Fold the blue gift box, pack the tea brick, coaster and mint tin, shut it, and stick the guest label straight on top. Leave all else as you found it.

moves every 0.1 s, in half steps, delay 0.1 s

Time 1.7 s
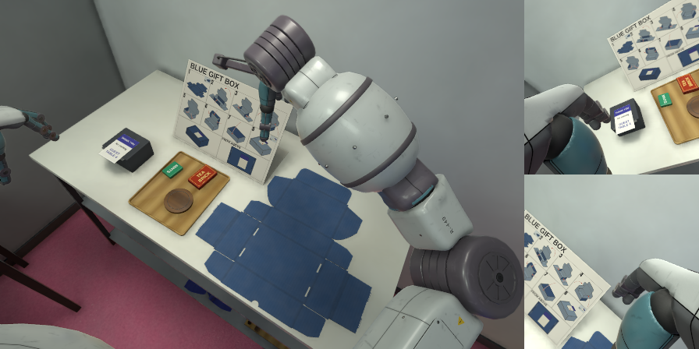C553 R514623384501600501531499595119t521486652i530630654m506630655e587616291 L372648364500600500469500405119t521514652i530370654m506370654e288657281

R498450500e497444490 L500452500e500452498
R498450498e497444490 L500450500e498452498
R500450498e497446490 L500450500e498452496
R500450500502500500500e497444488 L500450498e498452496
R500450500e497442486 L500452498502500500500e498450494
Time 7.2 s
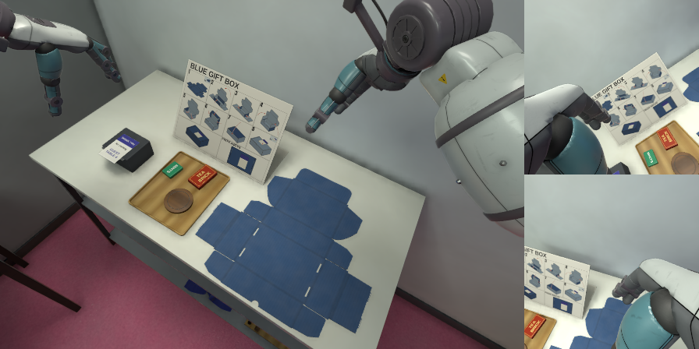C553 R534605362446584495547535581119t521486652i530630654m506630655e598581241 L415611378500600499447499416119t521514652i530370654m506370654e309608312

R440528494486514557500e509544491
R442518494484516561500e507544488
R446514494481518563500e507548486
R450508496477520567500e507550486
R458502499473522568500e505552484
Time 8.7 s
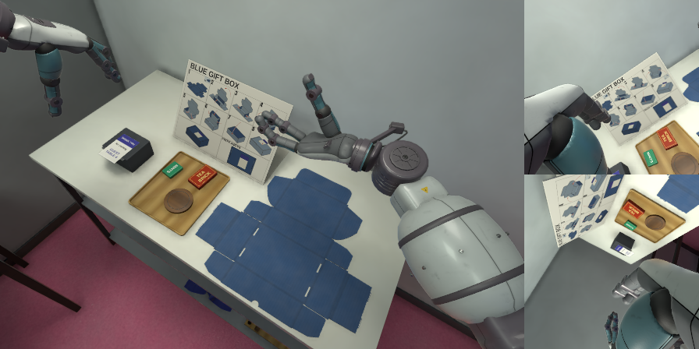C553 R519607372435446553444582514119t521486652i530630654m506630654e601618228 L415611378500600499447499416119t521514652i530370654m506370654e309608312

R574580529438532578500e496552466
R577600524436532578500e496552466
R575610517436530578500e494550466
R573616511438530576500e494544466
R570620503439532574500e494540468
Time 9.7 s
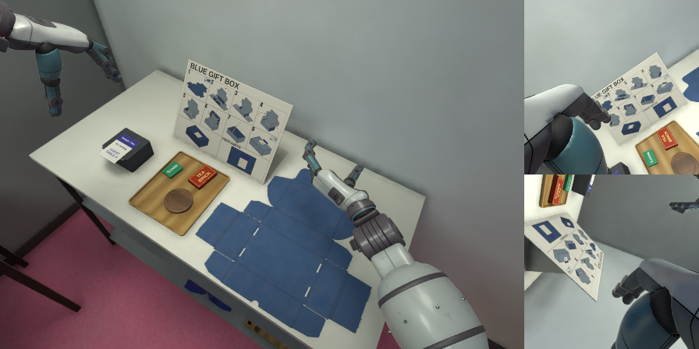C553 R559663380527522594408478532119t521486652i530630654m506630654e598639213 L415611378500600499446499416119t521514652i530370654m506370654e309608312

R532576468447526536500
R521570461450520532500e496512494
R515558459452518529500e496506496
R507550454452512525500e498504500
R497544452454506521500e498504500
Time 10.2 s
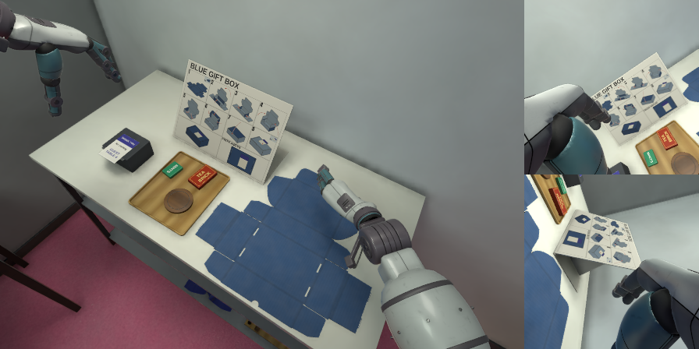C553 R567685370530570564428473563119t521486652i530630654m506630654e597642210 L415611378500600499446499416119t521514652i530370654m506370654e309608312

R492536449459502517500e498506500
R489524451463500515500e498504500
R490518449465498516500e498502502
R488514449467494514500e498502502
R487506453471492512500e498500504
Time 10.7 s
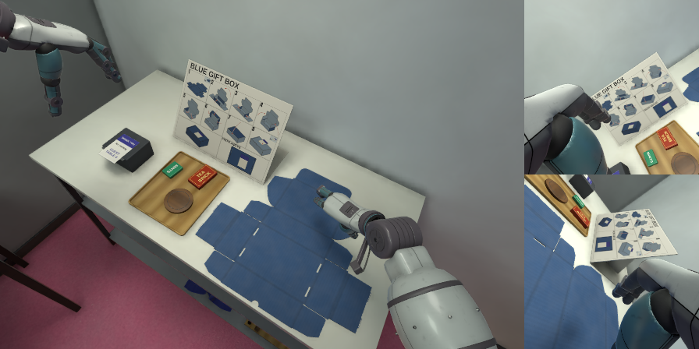C553 R565695355518592534433487573119t521486652i530630654m506630654e597643209 L415611378500600499446499416119t521514652i530370654m506370654e309608312

R487502455473490510500e498502504
R489498459475488508500e500502504
R489496461479488509500e500502504
R490496465481490509500e498502504
R492492469485490507500e498500504
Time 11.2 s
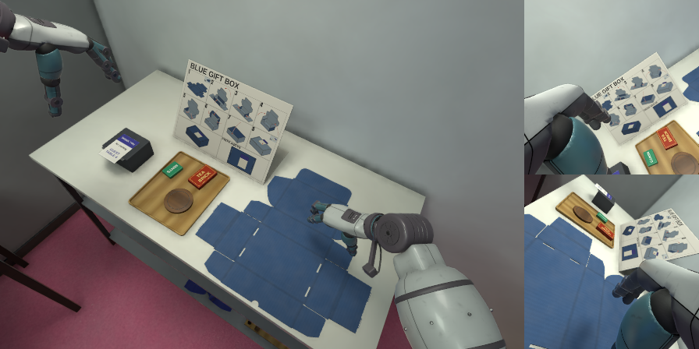C553 R561696342507599513427496568119t521486652i530630654m506630654e597644209 L415611378500600499447499416119t521514652i530370654m506370654e309608312

R494492473488490505500e498500504
R494494477490492505500e500500504
R495492482492492505500e500500504
R497494486492494503500e500500504
R499496490494496502500
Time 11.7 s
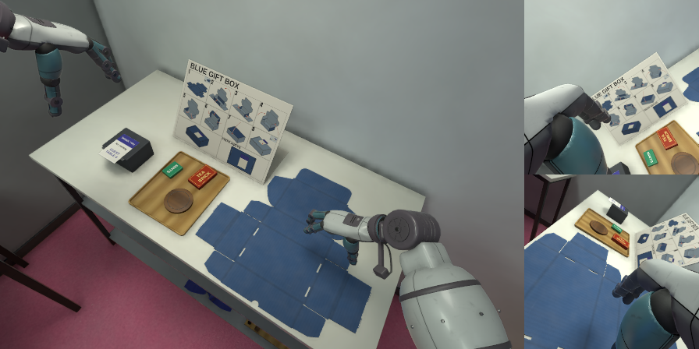C553 R559695335501600503422499562119t521486652i530630654m506630654e596644209 L415611378500600499447499416119t521514652i530370654m506370654e309608312

R498498494
hold
hold
hold
hold
Ri498500500m500484500
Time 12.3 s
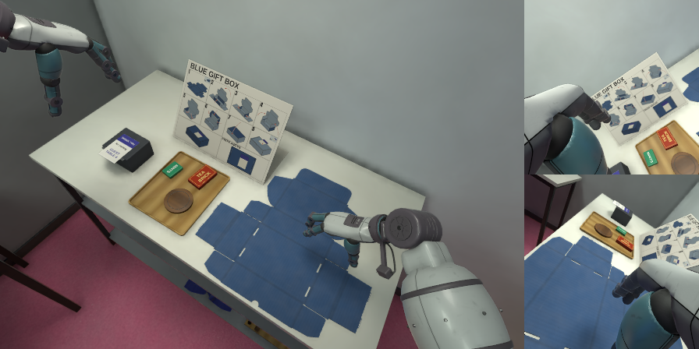C553 R558694333500600500421500561119t521486652i530630654m506630654e597644210 L415611378500600499447499416119t521514652i530370654m506370654e309608312

Ri495500500m500453488
Ri493500499m502432461
Ri494500499m503443442
Rm503471452
Rm501492475
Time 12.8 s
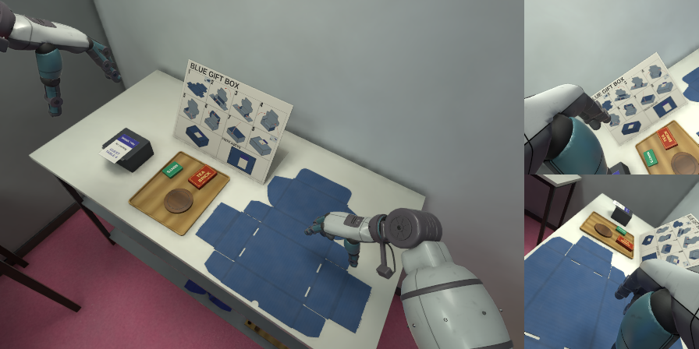C553 R558694333500600500421500561089t521486652i523629653m507562619e596644210 L415611378500600499447499416119t521514652i530370654m506370654e309608312

Rm500498492
hold
Rm500500499
hold
L500502500
L502508500
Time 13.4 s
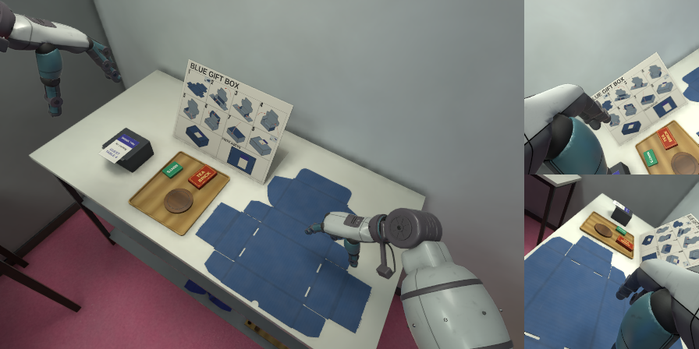C553 R558694333500600500421500561085t522486652i522629653m508554593e596644210 L415611378500600499447499416119t521514652i530370654m506370654e309608312

L506520498498498502500
L510534499496496502500e504510502
L514548497496496504500e508524505
L520564495494496504500e512532507
L527578492494494504500e514532507
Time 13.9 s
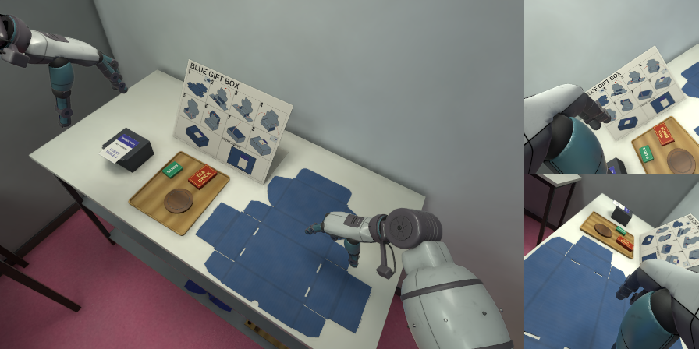C553 R558694333500600500421500561085t522486652i522629653m508554593e596644210 L417619377498600496449496414119t521514652i530370654m506370654e310611312

L533588486494494504500e516538507
L538596479494494506500e519542509
L542602473494494506500e523546510
L549606465494496506500e525548510
L555606458494496504500e529548510
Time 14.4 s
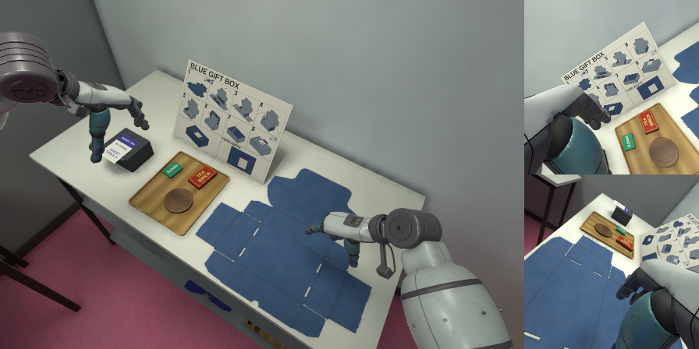C553 R558694333501600500421500561085t522486652i522629653m508554593e597644210 L426643372494599490454488412119t521514652i530370654m506370654e314621315

L558608450494498504500e531550510
L560604442496498504500e533548512
L563600434496500504500e535548513
L563590430498502502500e535544513
L561580428e535542511
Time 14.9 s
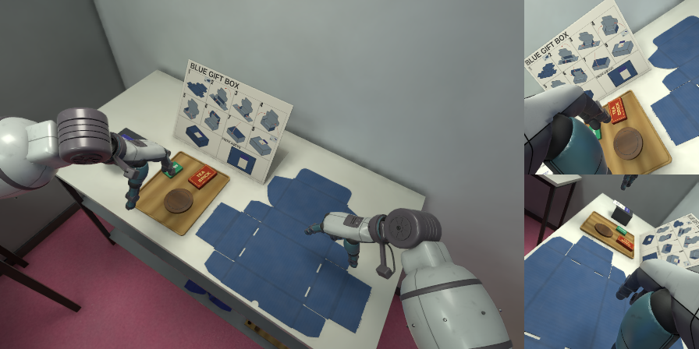C553 R558694333501600500421500561085t522486652i522629653m508554593e596644210 L442670356490598485456482412119t521514652i530370654m506370654e323634318

L558576424498504500500e535540511
L555564426e535536511
L549556429500504498500e533530508
L545550433500504498500e531528508
L539542437498506498500e528524508
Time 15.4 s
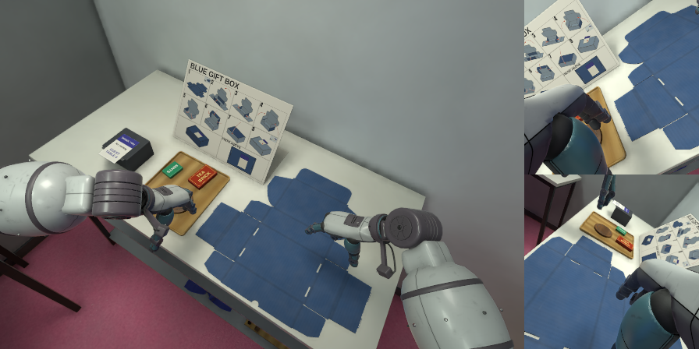C553 R559694333501600500421500561085t522486652i522629653m508554593e597644210 L456688337490598485453482414119t521514652i530370654m506370654e332644320

L532530446e524520506
L525524456500504498500e520514505
L521516465e514512505
L512514475498502498500e508508503
hold
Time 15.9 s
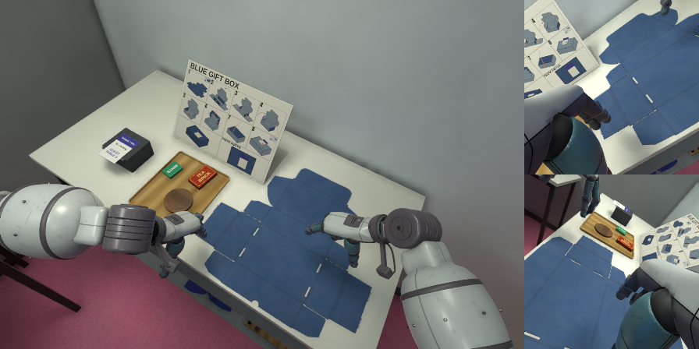C553 R558694333500600500421500561085t522486652i522629653m508554593e596644210 L463694325491598486450483415119t521514652i530370654m506370654e339649322

L502502496
hold
L500500500
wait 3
Li499500500m500502500
Li497500500m500524498
Li494500500m500554482
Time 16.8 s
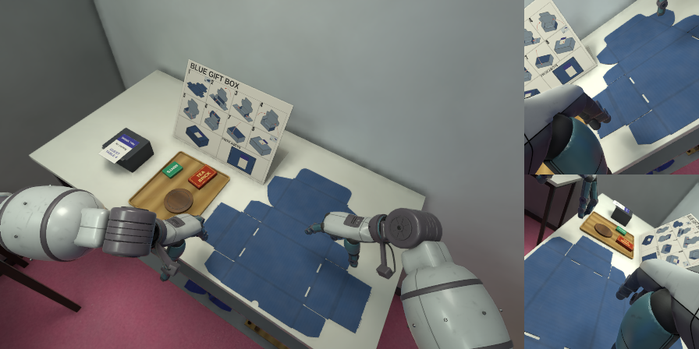C553 R558694333500600500421500561085t522486652i522629653m508554593e597644210 L463695324491598485450482415119t521514652i530370654m506370654e339650322

Li493500499m502567454
Lm503550448
Lm502523461
Lm501506484
Lm500502492
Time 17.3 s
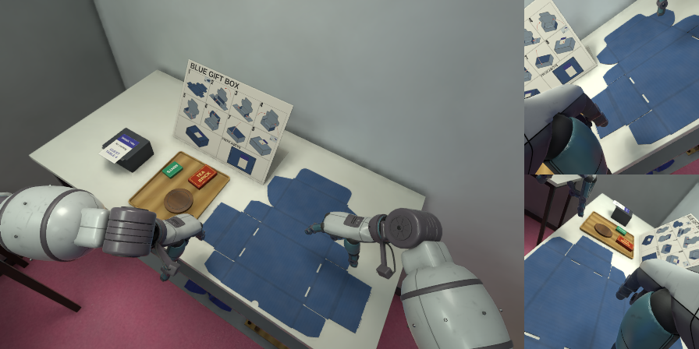C553 R558694333500600500421500561085t522486652i522629653m508554593e597644210 L463695324491598485450482415084t521514652i522374654m508445600e339650322

Lm500500494
hold
hold
hold
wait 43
L500532500
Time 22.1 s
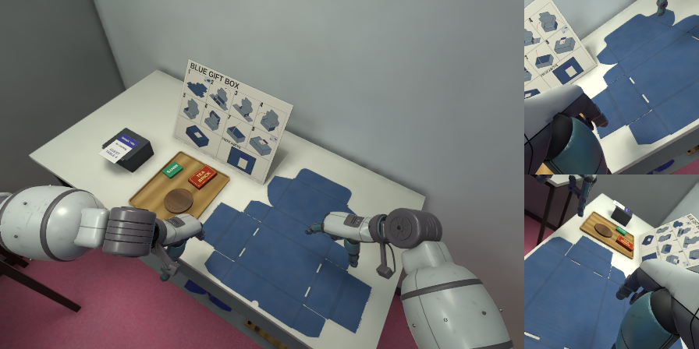C553 R558694333500600500421500561085t522486652i522629653m508554593e597644210 L463695324491598485450482415084t521514652i522375654m508445593e339650322

L502564500502498500500
L500576498
L500566498
L500558500
L498552500
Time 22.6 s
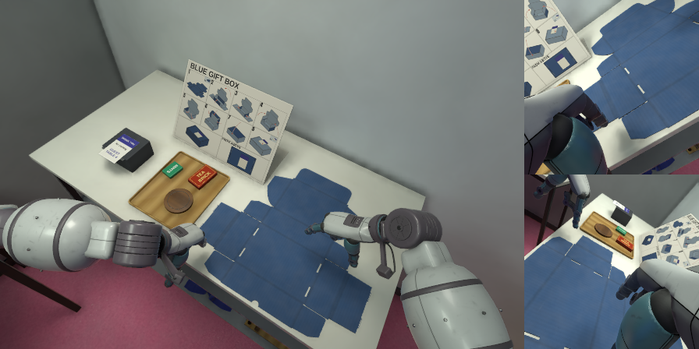C553 R558694333500600500421500561085t522486652i522629653m508554593e597644210 L463708324491599485450483415084t521514652i522375654m508445593e339654318

L500530500
L500512500
hold
hold
hold
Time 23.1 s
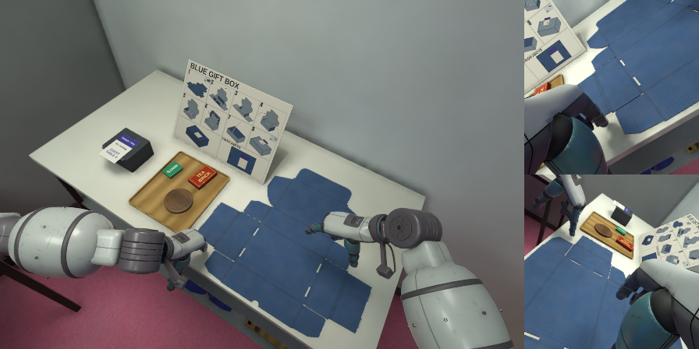C553 R558694333500600500421500561085t522486652i522629653m508554593e597644210 L463715324491599485450483415084t521514652i522375654m508445593e338656316

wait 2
L500504500e500494504
L500510500
L500512500
L498514498
L500512500
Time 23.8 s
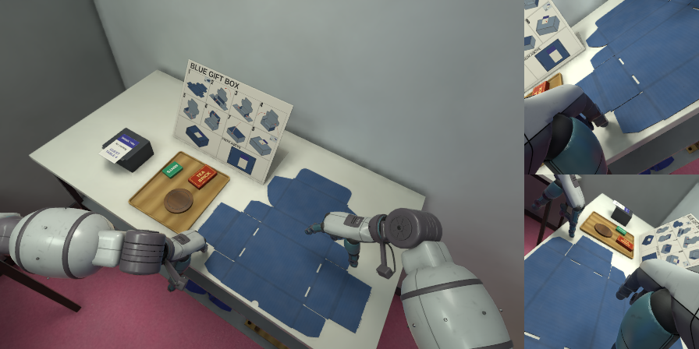C553 R558694333500600500421500561085t522486652i522629653m508554593e596644210 L463717324491599485450483415084t521514652i522375654m508445593e338656316

L500512500
L500512500
L500510500
L500500500
Li500495498
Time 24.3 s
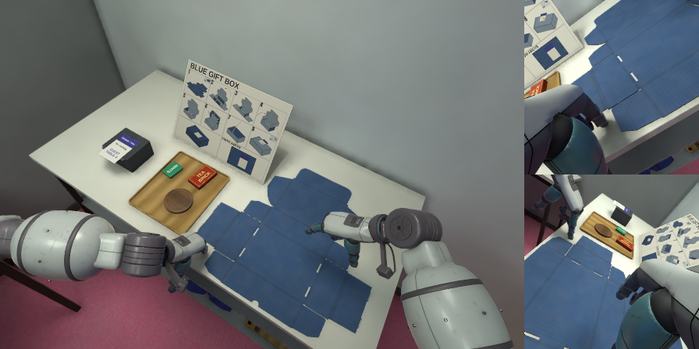C553 R558694333500600500421500561085t522486652i522629653m508554593e596644210 L463719324492599486450484415083t521514652i522375654m508445593e338657315

Li500494498
Li500493498
hold
Li500495498
hold
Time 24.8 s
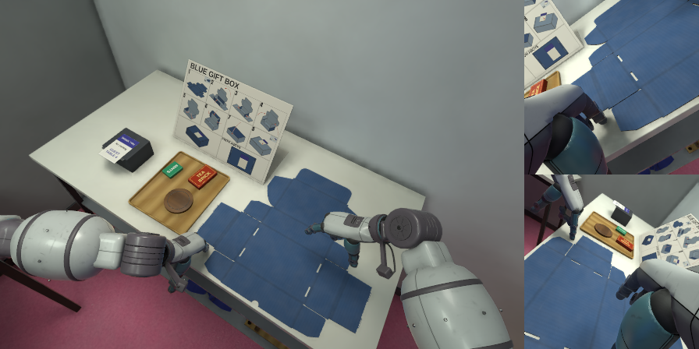C553 R558694333500600500421500561085t522486652i522629653m508554593e596644210 L463719324491599486450483415087t521514652i522368652m508445593e338657315

Li500501500
Li500503501
L508500503
L516500505i500502501
L522500508
L524502508498500502500
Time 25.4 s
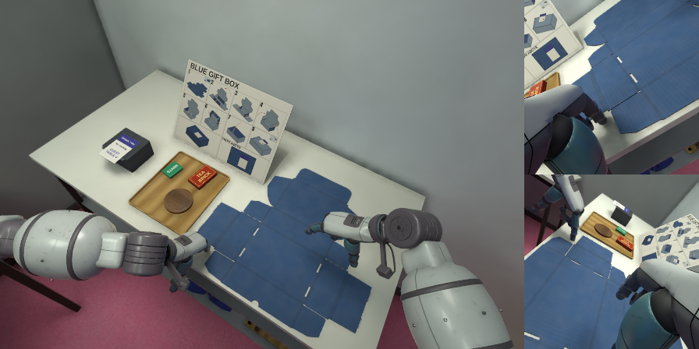C553 R558694333501600500421500561085t522486652i522629653m508554593e596644210 L465719324491599485450483415086t521514652i522370652m508445593e340658316

L526502508
L527502510
L531502512
L535502513
L537502515
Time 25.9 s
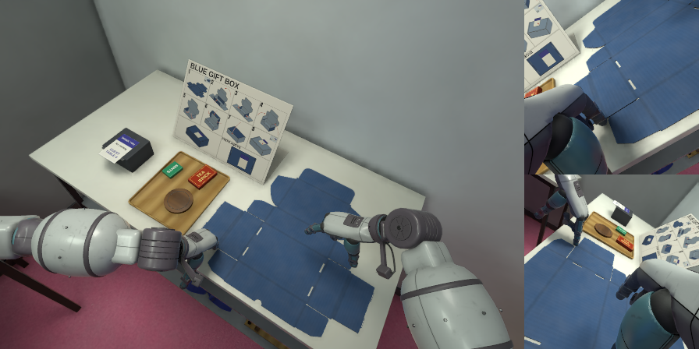C553 R558694333501600500421500561085t522486652i522629653m508554593e596644210 L472719326491598485451482415085t521514652i521371653m508445593e347662317

L537502515
L527502510i501499500
hold
Li502499500
hold
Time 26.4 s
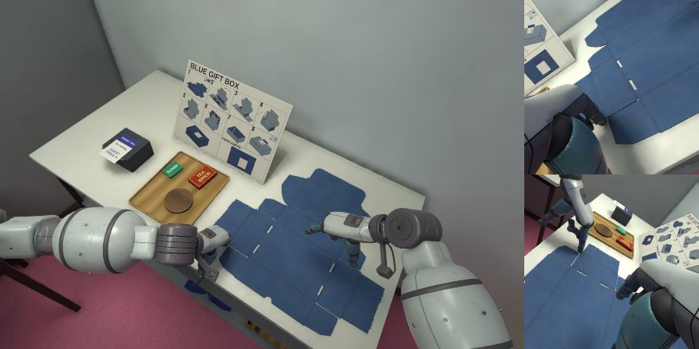C553 R558694333500600500421500561085t522486652i522629653m508554593e596644210 L479719329491598485451482415085t521514652i521371653m508445593e354666319

Li502499500
hold
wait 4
Li501499499
hold
hold
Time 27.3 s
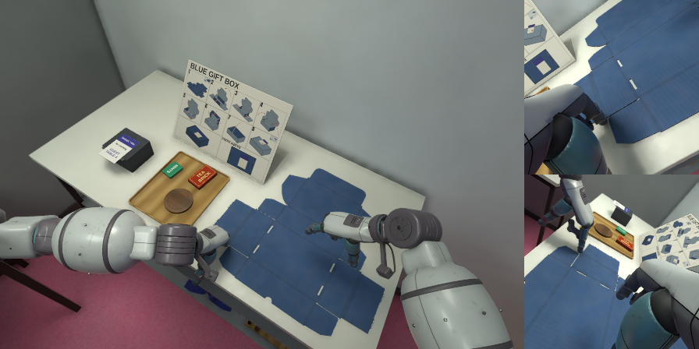C553 R558694333500600500421500561085t522486652i522629653m508554593e596644210 L479719329491598485451482415086t521514652i522371653m508445593e354666319

hold
L500502500i500496499
hold
Li500495498
Rt500504501i500497501 Lt500499500i500499499
R498510502 L500488500t500496501i500504501
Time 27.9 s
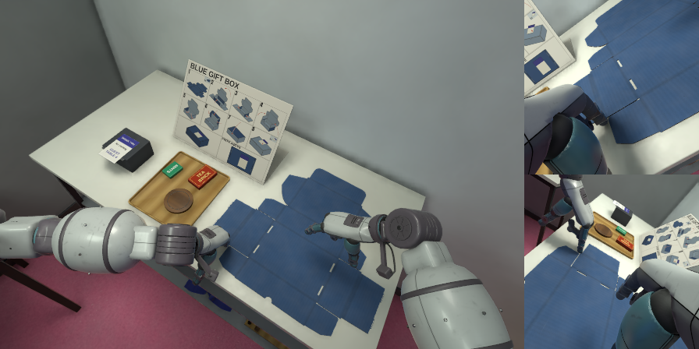C553 R558694333500600500421500561085t522486652i522629653m508554593e596644210 L479719329491598485451483415085t521514652i522371653m508445593e354666319

R496524504500498500500 L502468500t500493501i500507501
R492534503 L506460498t500491501i500508500
R492534505500498500500 L512468495500502498500t500489500i499507499e511492513
R492534505 L523488490502502498500t499489500i499506498
R494534504500498500500 L533504486t500489500i500507499
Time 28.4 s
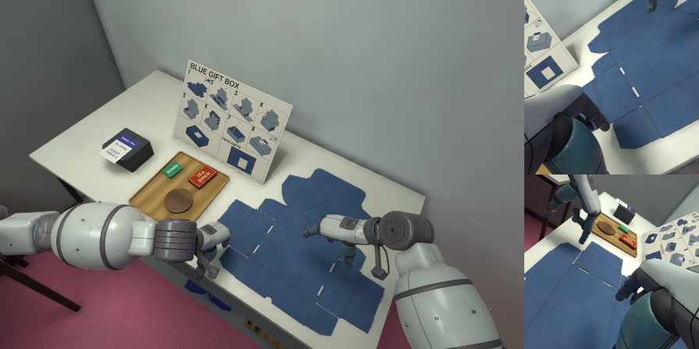C553 R557700334500600500420500560080t522490653i522627653m508554593e595646211 L480713329491598485450483415068t522503653i522384655m508445593e355665321

R494536504 L539514481502502498500t500489500i500508500
R494536504500498500500 L543518481504502498500t500490499i500510497
R494534506 L543520481504502498500t501490492i501511491
R492534503500498500500 L543522481504502498500t502489485i502511486
R492534503 L541520483504502496500t503490482i503509484
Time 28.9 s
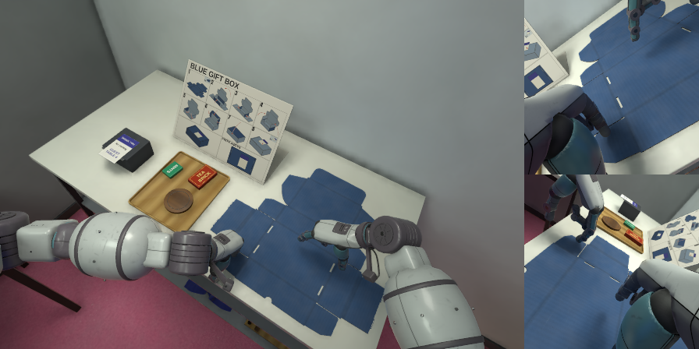C553 R555709335500600500419500558080t522490653i522627653m508554593e592650212 L490716324492599488448486415044t522486652i522399651m508445593e365671319

R492536503500498500500 L541522481504502496500t501495490i501503492
R494536506 L541520481504502496500t499497495i500501497e536520495
R492534505500498500500 L541520481504502498500t500499497i500501498e538518497
R496524504 L531514486504502498500
R498510500
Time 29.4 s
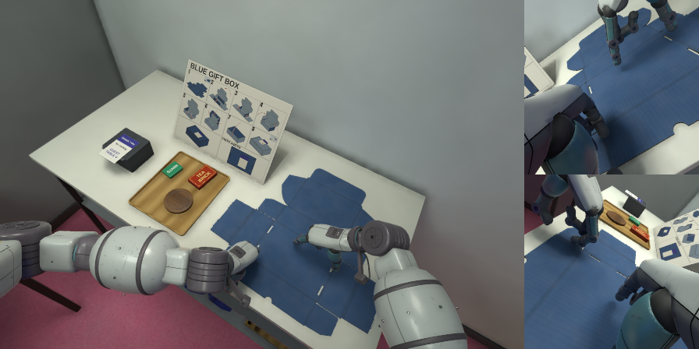C553 R553718336500600499418500557080t522490653i522627653m508554593e589654214 L501721319494599492447490416030t523476635i524407637m508445593e375677317

hold
R498500498
hold
hold
R500502500
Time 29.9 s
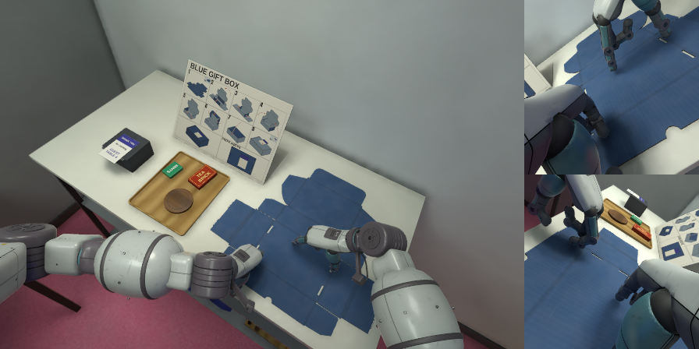C553 R553719336500600500418500557080t522490653i522627653m508554593e589655214 L502722319495600493446491416029t524476633i525408635m508445593e376678317

R500508500
R500512500
R500514500
R500514500
R500516500
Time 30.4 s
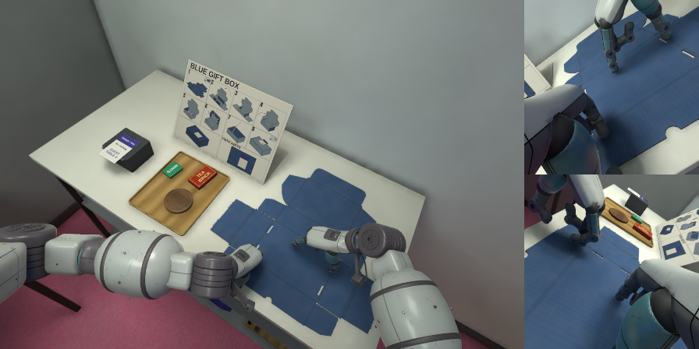C553 R553721336500600500418500557080t522490653i522627653m508554593e588656214 L503722319495600493446491416029t524476633i525408635m508445593e376678317

R500516500
R500522500i499499500
R502524500 L502502500
R502526498
hold
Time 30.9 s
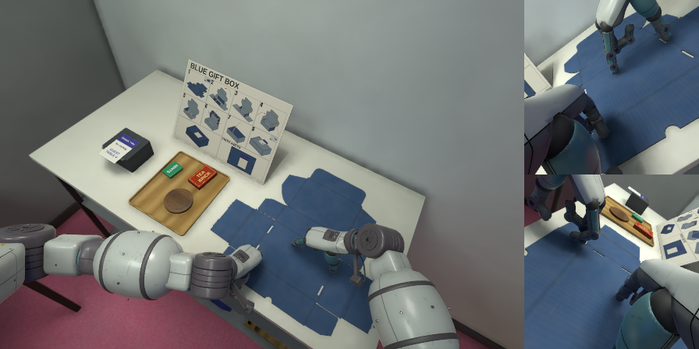C553 R553722336500600500418500557081t521489652i522626653m508554593e587656215 L502722318495600493446491416029t524476633i525408635m508445593e376678317

hold
Rt500502500i500499500
Ri500498500
R502530500t500503501i500497501
R502534500i500494502 Li505508503
R504536498t500504501i500492502 Li505512497
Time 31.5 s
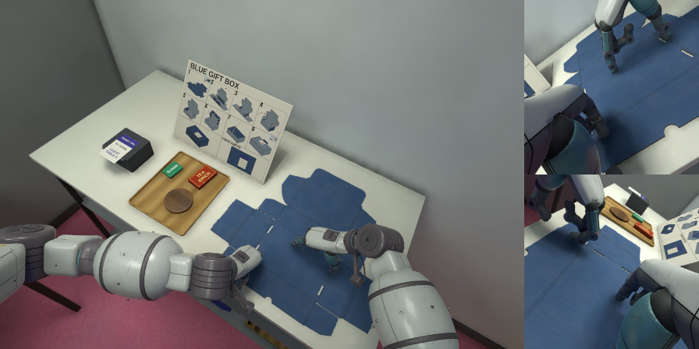C553 R553722337500600500418500557082t521488652i521626653m508554593e587656215 L502722318495600493446491416029t524476633i525408635m508445593e376678317

R504538498t500505500i500491502 Li505514495
Rt501506500i501490502 Li503514493
Rt501508501i501488503 Li502513493
Ri501487503 Li501512492
Rt500508502i501484504 Li500511491
